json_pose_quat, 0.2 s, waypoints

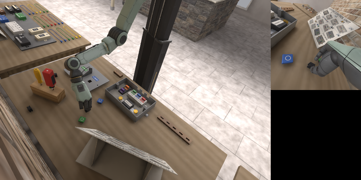R 563 290 50, 0 8 -100, -1 100 8, 16, tips 19 32 149, 20 81 150, 8 53 89, -13 49 79. Base. Camera 728 876 835, -47 -53 -71, -84 51 17
{"arm": {"position": [0.563, 0.290, 0.050], "rotation": [0.002, -0.005, 0.999, 0.040], "gripper": 0.016, "thumb": [0.019, 0.032, 0.149], "index": [0.020, 0.081, 0.150], "middle": [0.008, 0.053, 0.089], "ring": [-0.013, 0.049, 0.079]}, "base": [0.000, 0.000, 0.000]}

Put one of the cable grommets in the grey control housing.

{"arm": {"position": [0.564, 0.290, 0.035], "rotation": [0.004, -0.005, 0.999, 0.040], "thumb": [0.020, 0.032, 0.149], "middle": [0.008, 0.052, 0.089], "ring": [-0.013, 0.049, 0.080]}}
